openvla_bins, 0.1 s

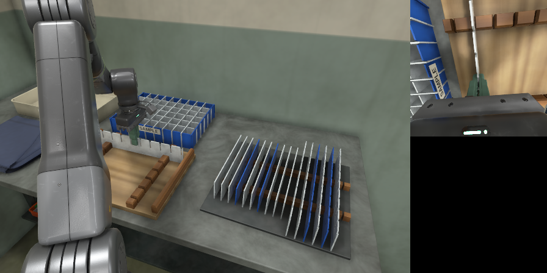R -244 15 971, 0 83 56, -34 52 -78, 2. Base. Camera 630, 0 -83 -56

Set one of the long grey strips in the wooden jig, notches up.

128 128 128 128 128 128 29 128 128 128
